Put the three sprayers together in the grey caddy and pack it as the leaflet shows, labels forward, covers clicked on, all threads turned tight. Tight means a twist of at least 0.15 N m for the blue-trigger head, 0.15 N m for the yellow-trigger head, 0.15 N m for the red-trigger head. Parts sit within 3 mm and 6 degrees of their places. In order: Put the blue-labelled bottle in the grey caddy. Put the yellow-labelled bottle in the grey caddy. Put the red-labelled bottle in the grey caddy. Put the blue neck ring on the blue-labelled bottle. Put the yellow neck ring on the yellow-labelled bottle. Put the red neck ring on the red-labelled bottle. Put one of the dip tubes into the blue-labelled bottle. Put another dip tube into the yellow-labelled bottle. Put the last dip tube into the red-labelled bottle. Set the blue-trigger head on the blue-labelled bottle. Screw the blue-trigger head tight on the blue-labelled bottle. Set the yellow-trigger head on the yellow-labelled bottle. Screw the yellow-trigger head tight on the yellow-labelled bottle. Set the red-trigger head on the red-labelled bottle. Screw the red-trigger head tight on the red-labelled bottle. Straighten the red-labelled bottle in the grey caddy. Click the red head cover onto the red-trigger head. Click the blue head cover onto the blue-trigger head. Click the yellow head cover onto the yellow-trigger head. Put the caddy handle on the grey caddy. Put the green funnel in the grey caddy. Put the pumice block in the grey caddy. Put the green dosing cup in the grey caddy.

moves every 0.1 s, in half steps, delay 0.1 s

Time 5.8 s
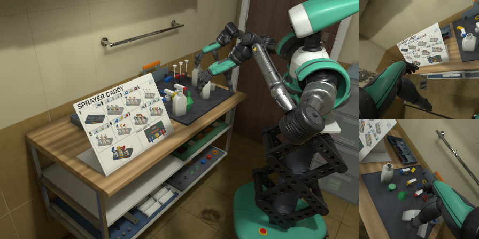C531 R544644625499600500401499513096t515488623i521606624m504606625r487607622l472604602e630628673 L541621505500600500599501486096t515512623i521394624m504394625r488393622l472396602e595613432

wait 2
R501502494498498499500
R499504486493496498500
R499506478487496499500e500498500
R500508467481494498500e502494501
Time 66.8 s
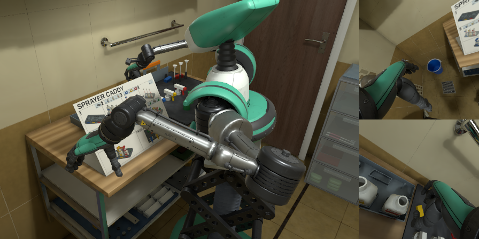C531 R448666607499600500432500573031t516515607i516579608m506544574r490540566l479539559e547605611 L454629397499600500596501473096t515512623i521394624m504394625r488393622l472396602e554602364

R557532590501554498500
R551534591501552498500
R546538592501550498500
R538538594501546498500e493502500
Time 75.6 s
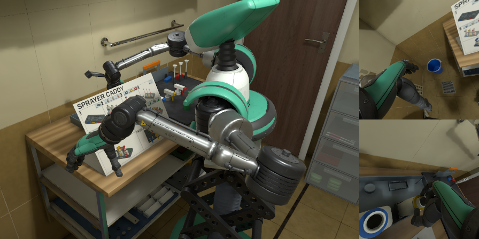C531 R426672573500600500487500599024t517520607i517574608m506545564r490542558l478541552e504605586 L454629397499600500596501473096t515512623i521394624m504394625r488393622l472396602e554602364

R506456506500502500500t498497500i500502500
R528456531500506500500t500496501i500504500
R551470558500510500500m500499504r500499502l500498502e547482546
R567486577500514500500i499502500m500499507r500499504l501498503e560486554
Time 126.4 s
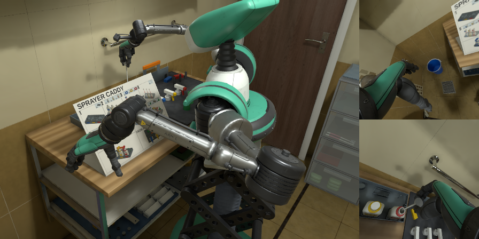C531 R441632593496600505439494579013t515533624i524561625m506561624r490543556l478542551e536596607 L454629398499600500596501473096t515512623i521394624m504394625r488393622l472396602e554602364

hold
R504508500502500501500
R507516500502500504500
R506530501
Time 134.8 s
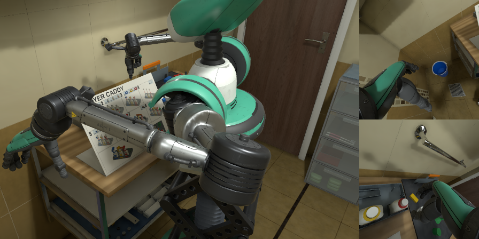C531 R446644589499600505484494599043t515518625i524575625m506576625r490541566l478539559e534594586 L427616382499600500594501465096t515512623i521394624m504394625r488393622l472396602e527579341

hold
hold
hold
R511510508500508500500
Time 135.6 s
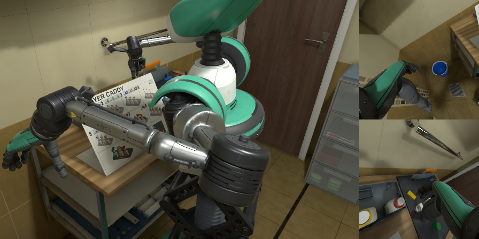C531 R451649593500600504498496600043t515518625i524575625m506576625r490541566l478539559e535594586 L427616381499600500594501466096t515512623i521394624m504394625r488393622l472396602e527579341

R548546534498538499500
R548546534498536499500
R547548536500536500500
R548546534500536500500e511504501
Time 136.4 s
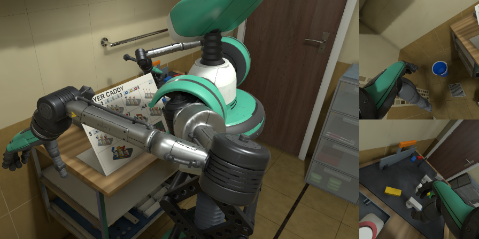C531 R471669608500600500549499587043t515518625i524575625m506576625r490541566l478539559e541599587 L427616382499600500594501466096t515512623i521394624m504394625r488393622l472396602e527579341

R528534519500520500500
R515526510500512500500
R504516505
R500506500
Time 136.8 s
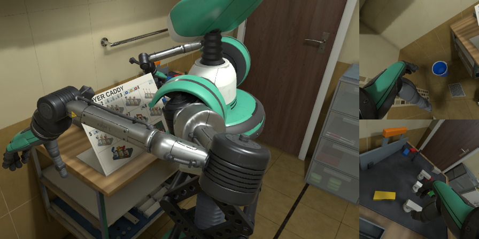C531 R476676611500600500560500580043t515518625i524575625m506576625r490541566l478539559e542601587 L427616382499600500594501465096t515512623i521394624m504394625r488393622l472396602e527579341

hold
R500500500
hold
hold
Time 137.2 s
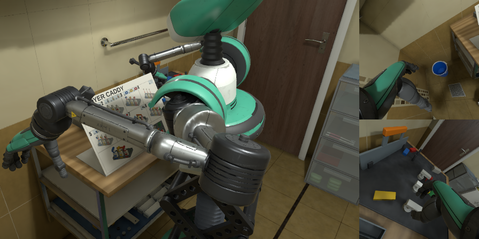C531 R476676611500600500560500580043t515518625i524575625m506576625r490541566l478539559e542601587 L427616382499600500594501466096t515512623i521394624m504394625r488393622l472396602e527579341

hold
R500510500t500506500i500495500m500495500
R500520500
R502528501501500498500t500506500i500495500m500495500
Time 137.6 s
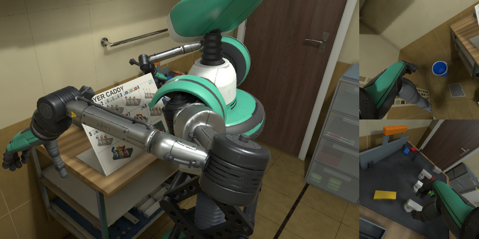C531 R476678611500600500560500580038t515521625i524573625m506573625r490541566l478539559e542601587 L427616382499600500594501466096t515512623i521394624m504394625r488393622l472396602e527579341

R502530501t500505500i500495500m500495500
R500528500t500505500i500495500m500495500
R501522498t500505500i500495500m500495500
Rt500506500i500495500m500495500
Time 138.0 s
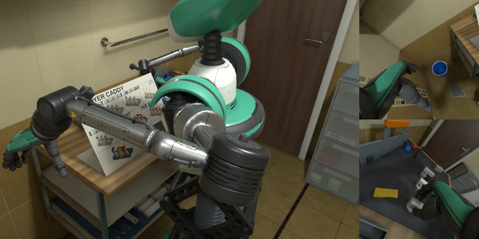C531 R476684611501600500560499580025t515527625i524567625m506567625r490541566l478539559e540603586 L427616382499600500594501465096t515512623i521394624m504394625r488393622l472396602e527579341

R500502500t500505499i500495500m500495500
Rt500506500i500495500m500495500
R500500500t500502500i500499500m500499500
R500498500t501508498i499497499m500498499r500500499l501500499
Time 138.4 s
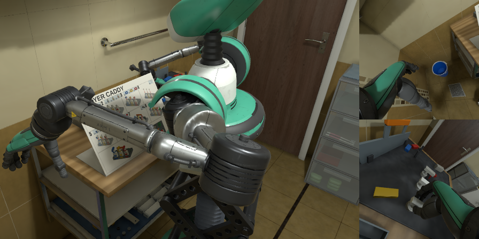C531 R476685611500600500560499580017t515530625i524562626m506562626r490541566l478539559e539604586 L427616382499600500594501466096t515512623i521394624m504394625r488393622l472396602e527579341

R500490500t501515495i499494498m500495497r500500497l501500497
R497478496t502518493i498492497m500492496
R482456484500492500500t501517494i499491497r500500497
R465438468500486500500t501517495i498490497m499491497r500500497l501500498
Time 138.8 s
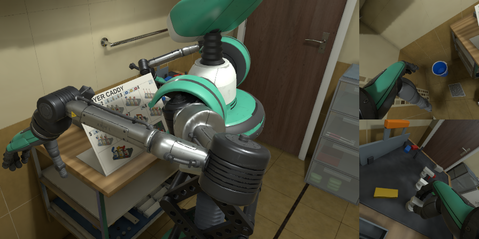C531 R476682611500600500560500580015t515533624i524563625m506563625r490540564l479539557e540603586 L427616382499600500594501466096t515512623i521394624m504394625r488393622l472396602e527579341

R451428456498480499500t501517495i499490497l501501498e480478499
R443430450498478499500r500500497l500500498
R440432446500476500500t502518494i499491497r500500497l500500498
R440436442500476500500
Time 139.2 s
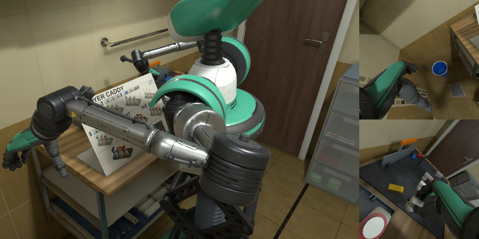C531 R465667601500600500547500588015t515532624i524562625m506562625r490540560l479540554e537599586 L427616381499600500594501466096t515512623i521394624m504394625r488393622l472396602e527579341

R438438441500474500500r500501497l500501498
R438442438500474500500
R437446435499474502500e455478488
R439450432497472501500r500501499l500501499e454476485
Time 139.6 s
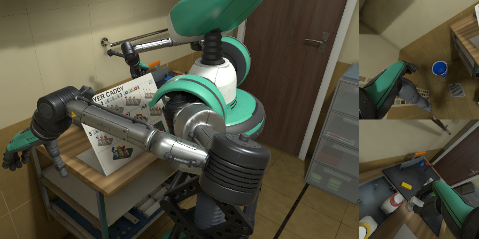C531 R453654589500600501530499595015t515532624i524562625m506562625r490541557l479541552e529596585 L427616382499600500594501465096t515512623i521394624m504394625r488393622l472396602e527579341

R438454429498470499500e447480481
R433460429500470500500e442484477
R431470430500472500500r499501499e444484473
R426472430499470502500
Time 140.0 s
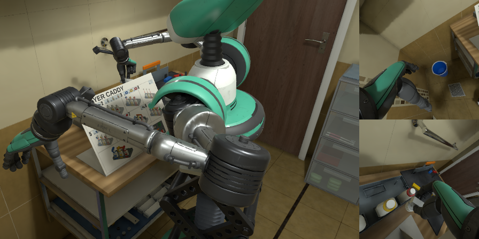C531 R439645574501600501509499600015t515532624i524562625m506562625r490542557l478542551e518592581 L427616382499600500594501465096t515512623i521394624m504394625r488393622l472396602e527579341

R423488431499468502500
R422502434499468502500
R417510439499470502500
R417518443500472500500
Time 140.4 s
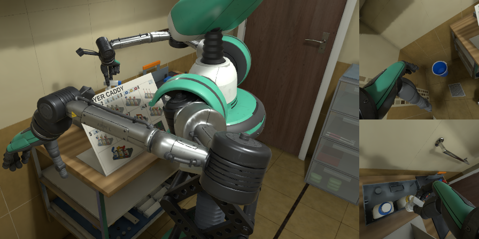C531 R423643559500600500486500599015t515532624i524562625m506562625r489542556l478542551e505590573 L427616381499600500594501465096t515512623i521394624m504394625r488393622l472396602e527578341

R433522456500476500500e453502460
R455522470499482502500e469502473
R478518486e488508489
R493514496
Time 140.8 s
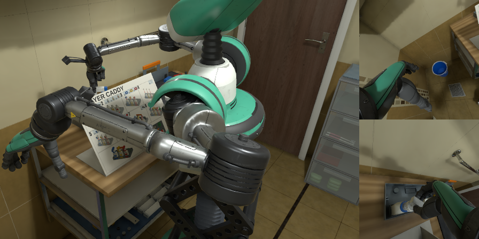C531 R410648550501600500471500596015t515532624i524562625m506562625r489542556l478542551e495591565 L427616381499600500594501465096t515512623i521394624m504394625r488393622l472396602e527578341

hold
hold
hold
hold
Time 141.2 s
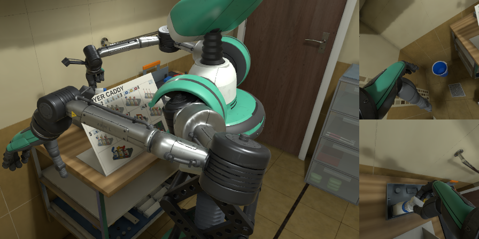C531 R410649550500600500471500596015t515532624i524562625m506562625r489542556l478542551e494593564 L427616382499600500594501466096t515512623i521394624m504394625r488393622l472396602e527579341

R502512505504498500500
R503526508507498499500
R502530505505498498500
R499526502
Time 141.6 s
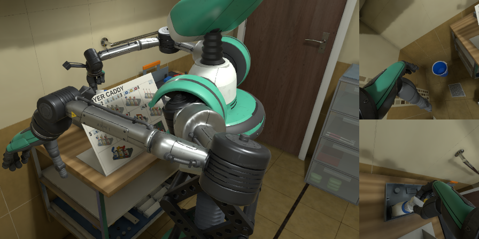C531 R410653551501600503470497595015t515532624i524562625m506562625r489542556l478542551e494594564 L427616382499600500594501466096t515512623i521394624m504394625r488393622l472396602e527579341

R500516500502500501500
hold
hold
hold
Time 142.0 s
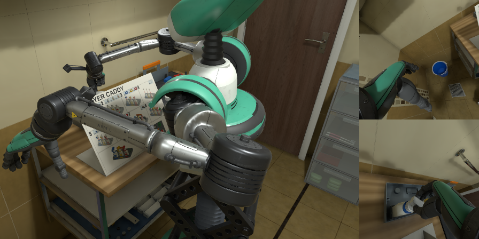C531 R410654551500600504470496595015t515532624i524562625m506562625r489542556l478542551e494595564 L427616381499600500594501466096t515512623i521394624m504394625r488393622l472396602e527579341

R501506503496500500500t503521493i498489497m500490496
R501502503491506500500t503527489i498486495m500487494
R501502503493538501500t503528489m500486494
R501504503497572501500e456508450
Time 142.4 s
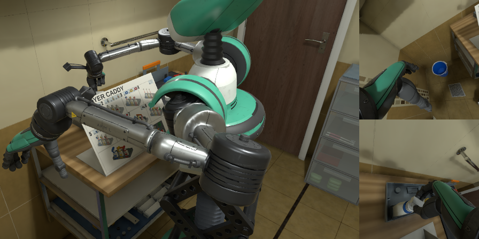C531 R410654552500600501474499597014t515532624i524561625m507562625r489542556l478542551e494595564 L427616381499600500594501465096t515512623i521394624m504394625r488393622l472396602e527579341

R499504497501588498500
R499504497501586498500t504529488
R501506498501556498500t505529488
hold
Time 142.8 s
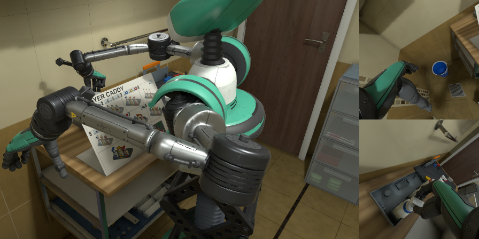C531 R410654552500600500532500595014t514532624i525561625m507562625r489542556l478542551e485598552 L427616381499600500594501465096t515512623i521394624m504394625r488393622l472396602e527579341

R503504499500504500500
hold
hold
R500502500500492500500t503522492i498490497m499489495
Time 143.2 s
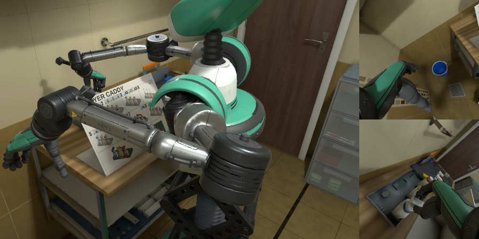C531 R410654552500600500535500594014t515532624i525561625m507562625r489542556l478542551e483599550 L427616382499600500594501466096t515512623i521394624m504394625r488393622l472396602e527579341

R500500500500484500500t501508498i499497499m499496499
R500494500498482499500t500499500i500501500m500501500
R500486500498480499500t499499500
R500472500500476500500t499499500i500501500m500502500
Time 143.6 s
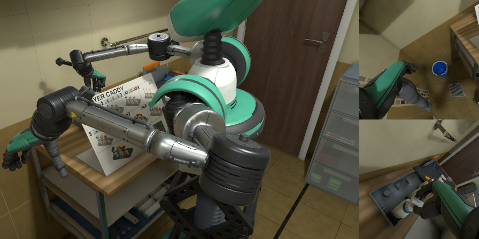C531 R410653552500600500526500597018t515530625i525563625m507563625r489542556l478542551e485598552 L427616382499600500594501466096t515512623i521394624m504394625r488393622l472396602e527579341

R500462500500468500500t500498500i500502500m500502500
R500470500500454500500t500494500i500505500m500506500r500499501l500499501e530474538
R500488500499438502500t500492499i499508499m500506500r500499504l500498504e538476547
R501500503497416501500t500495499i499505500l500499503
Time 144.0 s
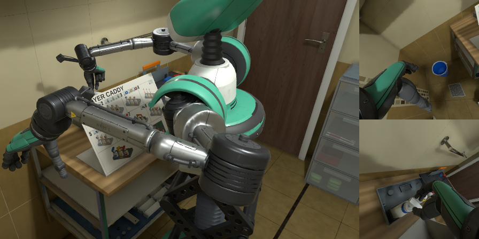C531 R410648551500600501497499600026t515526625i525566625m507567625r490542557l478541552e489594558 L427616381499600500594501466096t515512623i521394624m504394625r488393622l472396602e527579341

R501500503497396501500m499502500r500499507l501498503
R502502501498386499500l501499504
R500500500498386499500r500499505e579500560
R500502500497386501500l500501503
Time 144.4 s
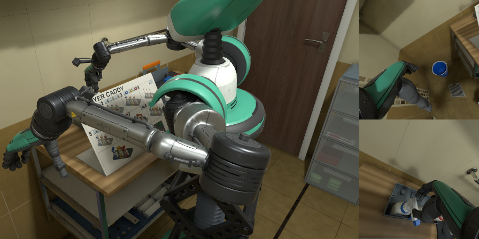C531 R410648552501600500430500572033t515523624i524570625m506570625r490540564l478539557e502592571 L427616382499600500594501465096t515512623i521394624m504394625r488393622l472396602e527578341

R501500498497386501500l501500502
R502500501497394501500
R499500502496406500500
R499500502496410500500
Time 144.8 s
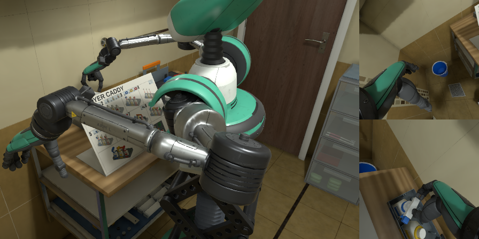C531 R410648551501600501400501501033t515523624i524570625m506570625r490540566l479539559e514594579 L427616382499600500594501465096t515512623i521394624m504394625r488393622l472396602e527578341

R499500502496410500500
R498498499496410503500
R498500499497404501500
R500500500498394499500
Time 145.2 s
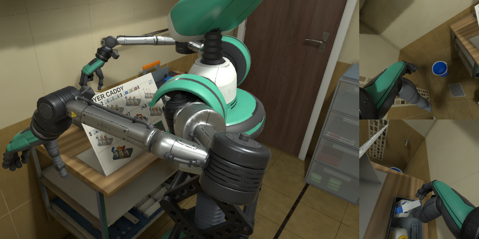C531 R410647552500600501419500441033t515523624i524570625m506570625r490540566l479539559e513599578 L427616382499600500594501466096t515512623i521394624m504394625r488393622l472396602e527578341

R500500500496402500500
R499500497496420500500
R501500498498450499500
hold
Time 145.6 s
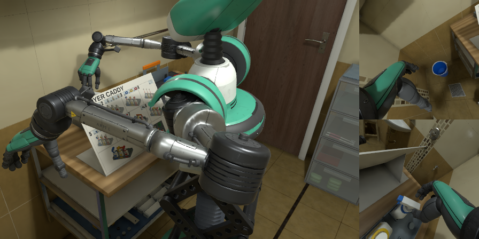C531 R410648552500600499471499404033t515523624i524570625m506570625r490540566l479539559e498603567 L427616382499600500594501466096t515512623i521394624m504394625r488393622l472396602e527578341

hold
hold
hold
hold
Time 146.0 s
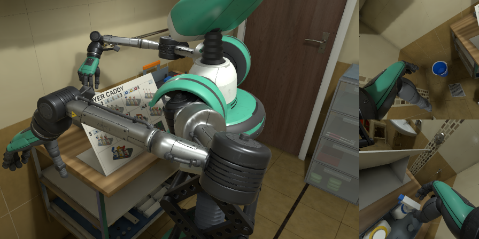C531 R410648552500600500474500403033t515523624i524570625m506570625r490540566l479539559e495602565 L427616382499600500594501466096t515512623i521394624m504394625r488393622l472396602e527578341

hold
R498500499
hold
hold
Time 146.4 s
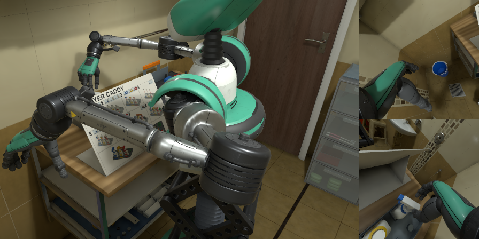C531 R410648551500600500474500403033t515523624i524570625m506570625r490540566l479539559e495602564 L427616382499600500594501466096t515512623i521394624m504394625r488393622l472396602e527578341

R501516503500498500500i500498500m500498500
R499532502t500504501i500495500m500495500
R500534500500498500500i500495500
R500524500502506501500t500504500i500495500m500495500
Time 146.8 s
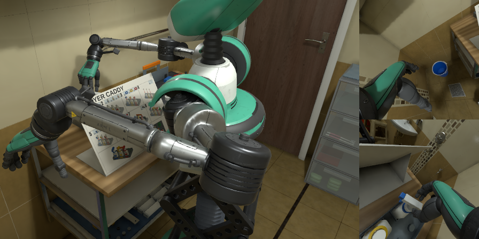C531 R410652552500600500475500403028t515524624i524567625m506567625r490540566l479539559e494604564 L427616382499600500594501466096t515512623i521394624m504394625r488393622l472396602e527578341

R500514500502540501500t500506500i500495500m500495500
R501506503502576501500i500495500m500495500e575500568
R504502502500596500500t500505500i500495500m500495500
R504502500500600500500t500499500i500495500m500500499
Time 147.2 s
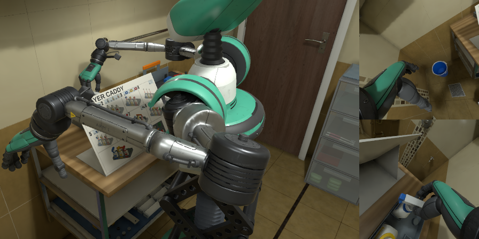C531 R410655552500600501443501418018t515529625i524561626m506563626r490540566l479539559e502605571 L427616382499600500594501465096t515512623i521394624m504394625r488393622l472396602e527578341

R501502498501598503500m500500499
R498504499501594503500t502514496i499495498m500493497r500500499l500500499
R498502499502592501500t503526492i498493497m499488496r500500497l500500498
R500500500500594500500t504533487i498489495m499485494l501500497
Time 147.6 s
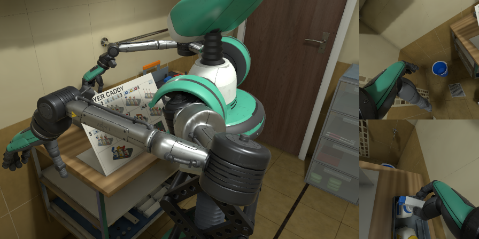C531 R410655552500600500404500473017t514529625i524558625m507562625r490540566l479539559e514602579 L427616381499600500594501466096t515512623i521394624m504394625r488393622l472396602e527579341

R500500500502596501500t504530488i498488495r500500497
R500500500502602501500i498487495m499485494r500500497l501501497
R500498500503610499500
R498498499504614500500t503528489m499484493r500500497l500500498e430496457
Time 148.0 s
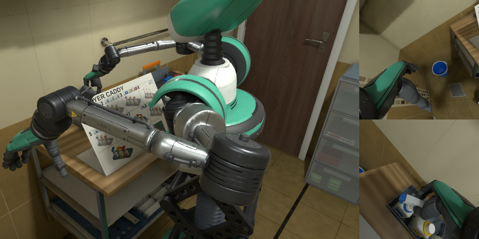C531 R410655552500600499409501542015t515531624i524559625m506562625r490540562l479539555e512599578 L427616382499600500594501466096t515512623i521394624m504394625r488393622l472396602e527579341

R498498499504616500500r500501497l500500498
R500498500503616499500
R500498500503616499500e419508422
R500498500504614497500r500501498l500501498
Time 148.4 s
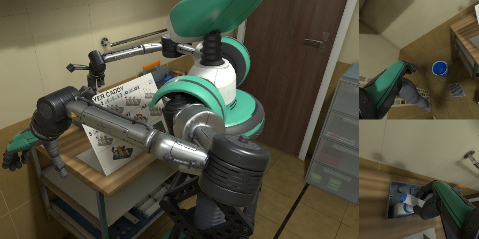C531 R410655552499600499470501595015t515531624i524559625m505562625r490541559l479540553e498600568 L427616381499600500594501466096t515512623i521394624m504394625r488393622l472396602e527579341

R501498498504610497500
R502500496502580496500
R502498496501538498500m500485493r500501499l500501499
hold
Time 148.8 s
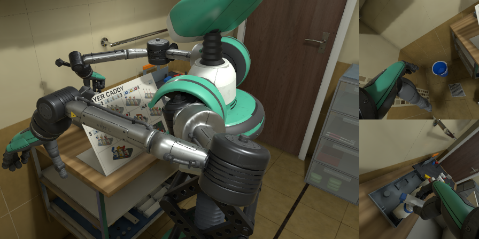C531 R410655552500600500534500594015t515531624i524559625m505562625r490541557l478541551e484603551 L427616381499600500594501466096t515512623i521394624m504394625r488393622l472396602e527579341

hold
Rr499501499
hold
hold
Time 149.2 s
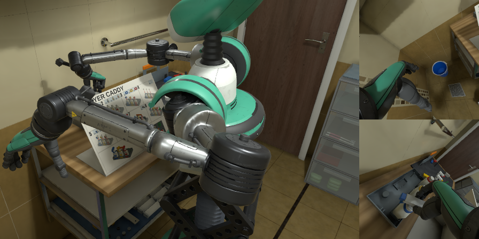C531 R410655552500600500535500594015t515531624i524559625m506562625r490542556l478541551e483603550 L427616382499600500594501466096t515512623i521394624m504394625r488393622l472396602e527579341

hold
hold
R502496501500492500500t501521493i498490496m499490496
R500492500500486500500t500506499i499497499m500497499
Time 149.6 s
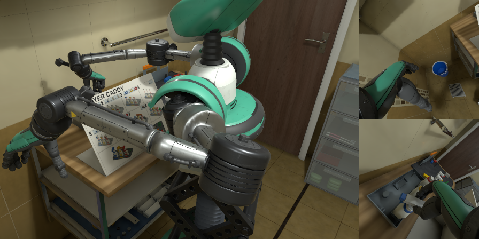C531 R410655552500600500535500594015t515531624i524559625m506562625r489543556l478541551e483603550 L427616382499600500594501466096t515512623i521394624m504394625r488393622l472396602e527579341

R500488500500482500500t500499500i500501500m500501500
R501484498500480500500t500499500i500501500m500501500e512484520
R502472501500474500500t500499500i500502500m500502500
R500462500500468500500t500498500i500502500m500503500
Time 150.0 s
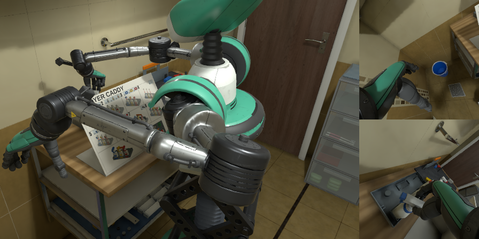C531 R410653552500600500521500598019t516528625i524561626m506563626r489543556l478541551e485601553 L427616382499600500594501465096t515512623i521394624m504394625r488393622l472396602e527579341

R500472500498454499500t500495500i500508500m500506500r500499502l500499501
R500488500497438501500t500494500i500509500m500506500r500500504l500499504
R501500503497416501500t500496500i500507500r500499503l501498506e557490564
R501502503498398499500r500499506
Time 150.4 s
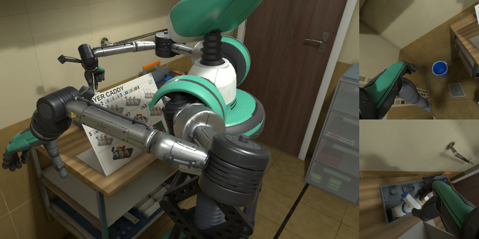C531 R410648552500600500483500599031t515523625i524569626m506569626r490542559l478540553e491598561 L427616381499600500594501465096t515512623i521394624m504394625r488393622l472396602e527579341

R502500501498388499500l501500502
R503502499497384501500r500500503l500500502e580500562
R501500498497384501500t500501500r500500502
R500500500497386501500r500500502l501499502
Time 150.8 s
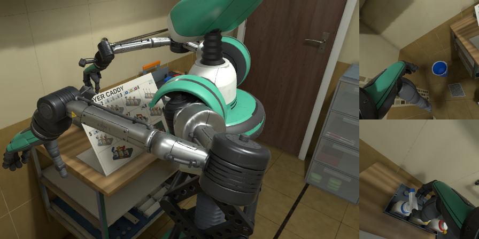C531 R410648552501600501417500556033t515522625i524571626m506570626r490541563l478540557e506597574 L427616382499600500594501465096t515512623i521394624m504394625r488393622l472396602e527579341

R499498502496394500500l501500502
R499500502495402502500e526508511
R500498500495406502500r500499501l500500501
R499498502496408503500
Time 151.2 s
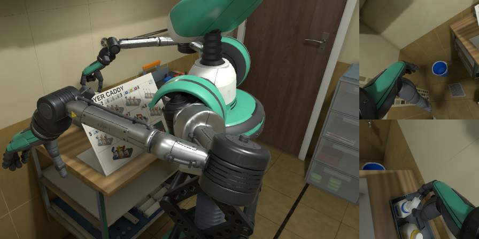C531 R410648552501600501401501484032t515523625i524571626m506570626r490541565l479539559e515599580 L427616382499600500594501466096t515512623i521394624m504394625r488393622l472396602e527579341

R500502500497408501500
R497500501498402499500
R498498499498396499500
R499498497496406500500
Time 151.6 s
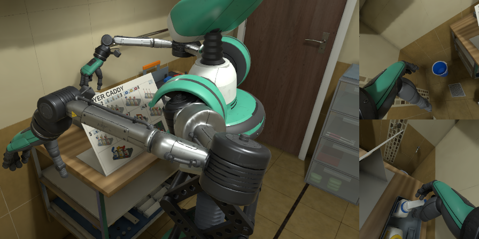C531 R410648552500600501434501425032t515523625i524571626m506570626r490540566l478539560e509603576 L427616382499600500594501465096t515512623i521394624m504394625r488393622l472396602e527579341

R501500498496424500500
R501500498498454499500
hold
hold
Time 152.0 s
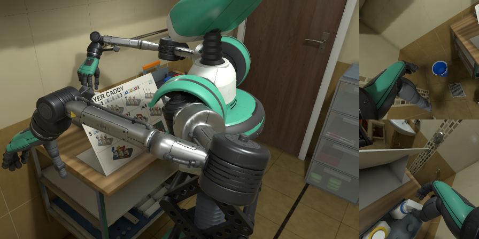C531 R410648551500600499474499403032t515523625i524571626m506570626r490540566l478539560e495604565 L427616381499600500594501465096t515512623i521394624m504394625r488393622l472396602e527579341

hold
hold
hold
R500500500
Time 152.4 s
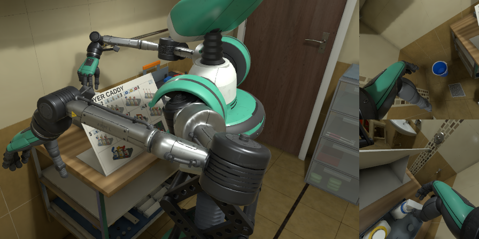C531 R410648552500600500474500403032t515523625i524571626m506570626r490540566l478539560e494604564 L427616382499600500594501466096t515512623i521394624m504394625r488393622l472396602e527579341

hold
hold
R501518503500486500500t500507500i500494500m500494500
R503532504500476500500
